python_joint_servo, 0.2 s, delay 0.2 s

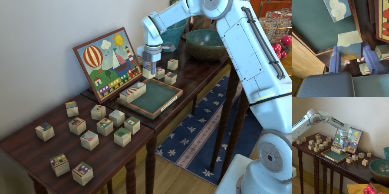R joints 34 47 16 79 -32 67 -112, 609 -257 93, 0 0 -100, 98 -21 0, 38. Torso joints 540. Base. Camera 104 513 595, 47 -68 -57, -82 -58 1
arm.servo_j([0.594, 0.816, 0.274, 1.371, -0.555, 1.163, -1.947])
arm.gripper.move(0.038)
torso.move(0.540)
base.move(0.000, 0.000, 0.000)

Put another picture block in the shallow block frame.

arm.servo_j([0.601, 0.809, 0.317, 1.402, -0.585, 1.143, -2.079])
arm.gripper.move(0.029)
